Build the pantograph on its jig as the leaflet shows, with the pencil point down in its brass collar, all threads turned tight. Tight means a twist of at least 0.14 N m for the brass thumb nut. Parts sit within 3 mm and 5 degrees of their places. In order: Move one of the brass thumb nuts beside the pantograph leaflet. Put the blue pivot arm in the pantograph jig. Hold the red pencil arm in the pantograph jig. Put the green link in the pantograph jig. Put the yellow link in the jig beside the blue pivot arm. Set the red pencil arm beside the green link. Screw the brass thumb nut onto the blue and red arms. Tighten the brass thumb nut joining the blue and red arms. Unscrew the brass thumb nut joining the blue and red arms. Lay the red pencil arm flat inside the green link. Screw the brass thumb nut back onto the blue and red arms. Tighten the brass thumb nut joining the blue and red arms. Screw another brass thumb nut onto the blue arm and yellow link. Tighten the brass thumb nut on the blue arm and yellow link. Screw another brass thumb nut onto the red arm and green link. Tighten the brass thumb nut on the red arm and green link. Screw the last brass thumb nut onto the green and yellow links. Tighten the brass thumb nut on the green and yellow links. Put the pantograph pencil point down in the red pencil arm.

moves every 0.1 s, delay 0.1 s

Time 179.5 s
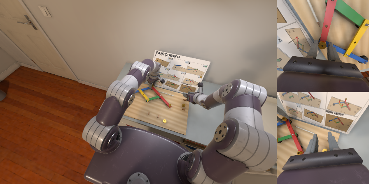C557 R588680364486571569598501519034e583576297 L527697395499600501425500434033e501600343 E519557

L499498499500442500500
L499499499500443500500
L500499499500443500500
L499499499500442500500
L499499500500445500500
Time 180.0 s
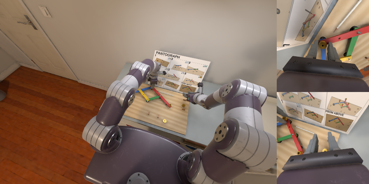C557 R588680364486571569598501519034e583576297 L527697395499600501519501402033e502600343 E519557

L499499500500461500500
L499499499501479500467
L499499499501492500500
hold
hold
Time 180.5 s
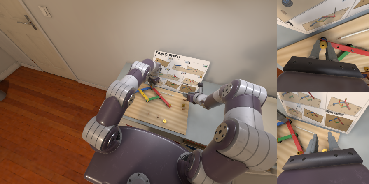C557 R588680364486571569598501519034e583576297 L527697395499600502564502423024e501599343 E519557

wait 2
L500499499500523500500
L500499499500546500500
L499499499500557500500
L499499499500558500500
L499499499500558500500
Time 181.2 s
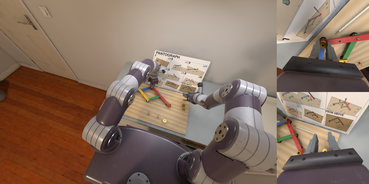C557 R588680364486571569598501519034e583576297 L527697395499600502516502401023e502599343 E519557

L499499499500558500500
L499499498500557500500
L499499498500557500500
L499499498500558501500
L499499498500558501500
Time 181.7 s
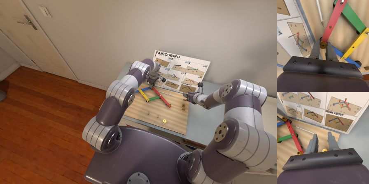C557 R588680363486572568598501519034e583576296 L527697395500600502423502436023e501599343 E519557

L498499498499558501500
L498499498499558501500
L498499498500558501500
L497499498500558501500
L497499498500557501500
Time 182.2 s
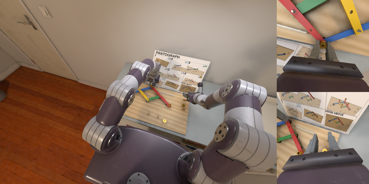C557 R588680363486571568598501519034e583576296 L527697395500600502406499535023e501599343 E519557

L497499498500557501500
L497500498500558501500
L496500499500558500500
L496500499500558500500
L496500499501557500500
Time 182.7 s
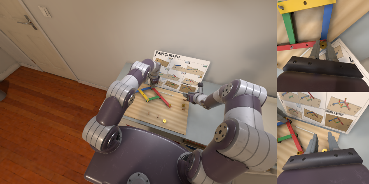C557 R588680363486571569598501519034e582576297 L527697395500600501483499599023e501600343 E519557

L496500499501557501500
L496500499501558501500
L496500500501558501500
L497500500501558500500
L497500500501558500500
